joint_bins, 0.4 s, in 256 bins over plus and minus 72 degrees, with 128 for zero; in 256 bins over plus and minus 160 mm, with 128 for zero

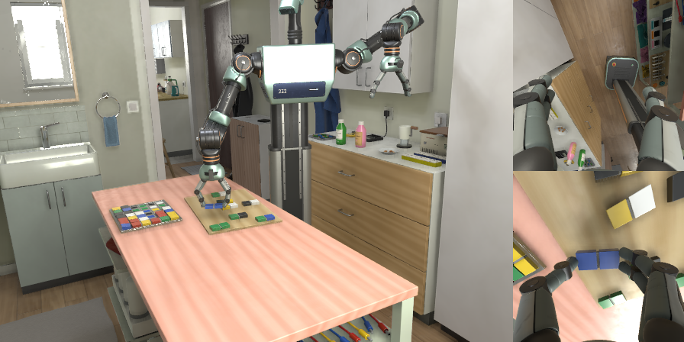R joints 15 27 87 26 -102 -85, 488 -403 54, 0 0 -100, 11 99 0, 59, tips 0 -39 145, 12 37 146, -12 37 147. L joints 13 120 139 -60 77 -48, 314 327 392, 0 0 -100, 0 -100 0, 126, tips 0 75 145, 12 -74 147, -12 -74 147. Torso joints 820. Base. Camera 1974 -424 564, -96 12 -26, 13 99 -4

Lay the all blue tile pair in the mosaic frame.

127 153 108 154 147 169 89 128 128 128 128 128 128 128 128 128 128 128 128 128 128 128 255 128 128 128 128 128 128 128 128 128 128 128 128 128
